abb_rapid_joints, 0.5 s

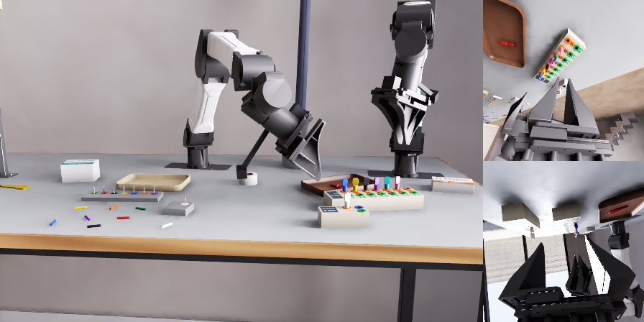R joints 34 41 65 54 40 -66, 420 66 86, -24 76 -61, -95 -32 -2, 75. L joints 9 -6 104 67 81 -34, 329 257 144, 22 -19 -96, 70 72 2, 16. Camera 1327 127 306, -95 -22 -21, -22 98 -1
T_ROB_R: MoveAbsJ [33.7,41.2,64.9,54.0,40.0,-66.2], vmax, fine, tool0;
T_ROB_R: g_MoveTo 74.8;
T_ROB_L: MoveAbsJ [8.9,-5.6,103.9,67.1,81.4,-34.4], vmax, fine, tool0;
T_ROB_L: g_MoveTo 16.0;

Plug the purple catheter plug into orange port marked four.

T_ROB_R: MoveAbsJ [32.7,40.8,62.3,60.6,39.5,-68.8], vmax, fine, tool0;
T_ROB_L: MoveAbsJ [8.6,-5.7,103.9,69.0,80.9,-35.9], vmax, fine, tool0;
